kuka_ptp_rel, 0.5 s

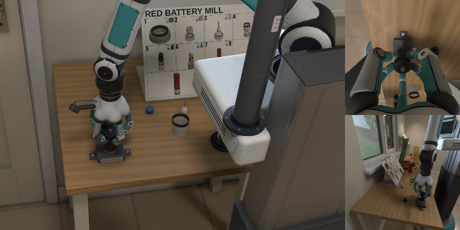R joints -58 53 112 1 16 114, 298 385 86, 0 0 -100, 55 -83 0, 36, tips 0 -27 146, 25 -8 146, 15 21 146, -15 21 146, -24 -8 146. Torso joints 866. Base. Camera -730 631 1149, 68 -28 -68, -32 -95 8

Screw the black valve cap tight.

PTP_REL {A1 -0.01, A2 -0.04, A3 0.19, A4 0.39, A5 -0.35, A6 48.31}
GRIP(21.5)
